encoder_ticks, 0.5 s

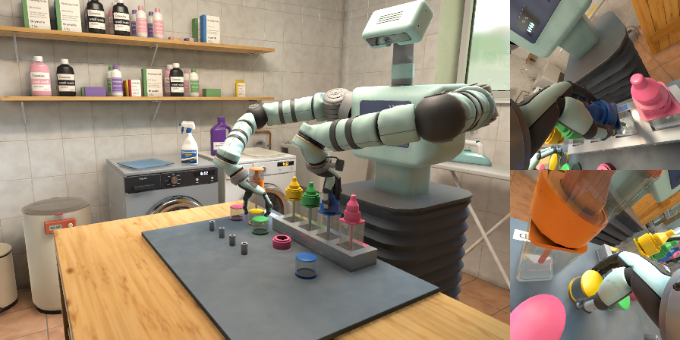R joints 64 64 -82 93 146 -85 -82, 381 -239 912, 0 0 -100, -72 70 -1, 56, tips 13 5 104, 18 74 106, 3 74 105. L joints 83 42 -83 104 148 -86 -63, 321 44 1006, 0 0 -100, 92 39 0, 49, tips 18 -7 105, 17 -70 105, 3 -69 105. Torso joints 326. Base. Camera 979 761 1284, -50 -84 -19, -86 51 0
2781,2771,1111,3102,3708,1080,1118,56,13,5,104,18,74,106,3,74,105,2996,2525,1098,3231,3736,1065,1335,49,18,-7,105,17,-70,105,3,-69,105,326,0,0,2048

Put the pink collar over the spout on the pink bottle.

2778,2773,1112,3103,3705,1082,1117,30,13,24,103,17,62,105,3,65,105,2997,2663,1049,3404,3456,1464,1687,61,13,-2,105,18,-76,105,3,-76,105,326,0,0,2048
